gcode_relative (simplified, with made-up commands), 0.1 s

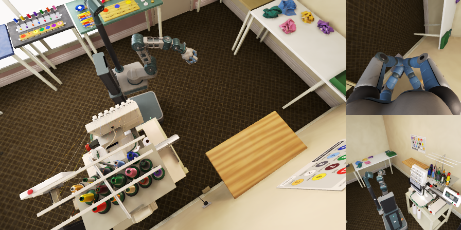R 609 -140 148, 65 -19 -73, 30 -83 48, 7, tips 0 -14 154, 10 0 153, 0 12 154, -11 0 153. Base. Camera 47 -1015 1338, 14 35 -93, 93 -36 1

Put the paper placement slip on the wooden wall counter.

G91 G1 X0.0 Y0.0 Z0.0 A0.0 B0.0 C0.0 S0.0
M100 (base) 30.3 -0.7 -3.4
